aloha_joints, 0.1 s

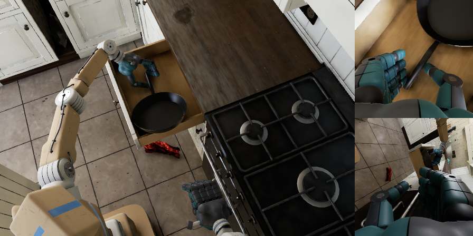R joints 41 9 100 80 -103 -22, 507 38 894, -14 88 -45, 37 47 80, 26, tips 0 -28 180, 43 24 184, 14 24 184, -14 24 184, -43 24 184. L joints 24 72 38 110 -81 -17, 533 698 767, 55 -42 -72, -78 -56 -27, 48, tips 0 41 180, 43 -33 184, 14 -33 184, -14 -33 184, -43 -33 184. Torso joints 337. Camera 383 -204 2164, 13 41 -90, 92 -38 -4
[0.415, 1.259, 0.668, 1.920, -1.406, -0.288, 0.31, 0.000, 0.041, 0.180, 0.043, -0.033, 0.184, 0.014, -0.033, 0.184, -0.014, -0.033, 0.184, -0.043, -0.033, 0.184, 0.724, 0.163, 1.742, 1.403, -1.793, -0.383, 0.17, 0.000, -0.028, 0.180, 0.043, 0.024, 0.184, 0.014, 0.024, 0.184, -0.014, 0.024, 0.184, -0.043, 0.024, 0.184, 0.337]

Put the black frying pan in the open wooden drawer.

[0.414, 1.259, 0.669, 1.923, -1.405, -0.285, 0.20, 0.000, 0.034, 0.179, 0.043, -0.029, 0.183, 0.014, -0.029, 0.183, -0.014, -0.029, 0.183, -0.043, -0.029, 0.183, 0.725, 0.164, 1.741, 1.404, -1.792, -0.383, 0.17, 0.000, -0.028, 0.180, 0.043, 0.024, 0.184, 0.014, 0.024, 0.184, -0.014, 0.024, 0.184, -0.043, 0.024, 0.184, 0.337]
